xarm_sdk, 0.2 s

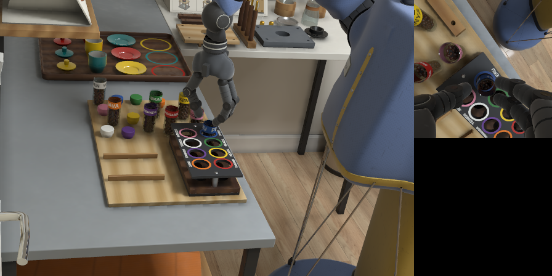R 540 108 126, -6 3 -100, -87 49 6, 36, tips 0 -30 177, 15 28 178, -15 29 178. Base. Camera 727 1701 960, -10 -86 -49, -99 4 13
arm.set_servo_cartesian([540.0, 107.8, 125.6, 176.3, -0.1, -119.6])
arm.set_gripper_position(201)
arm.move_thumb(0.0, -30.2, 176.5)
arm.move_index(15.2, 28.2, 177.8)
arm.move_middle(-15.2, 28.7, 178.3)
base.move(0.0, 0.0, 0.0)

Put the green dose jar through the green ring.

arm.set_servo_cartesian([564.5, 80.5, 145.7, 176.2, -0.2, -119.7])
arm.set_gripper_position(227)
arm.move_thumb(0.0, -32.4, 176.5)
arm.move_index(15.2, 30.6, 177.8)
arm.move_middle(-15.2, 31.0, 178.3)
base.move(0.0, 0.1, 0.0)
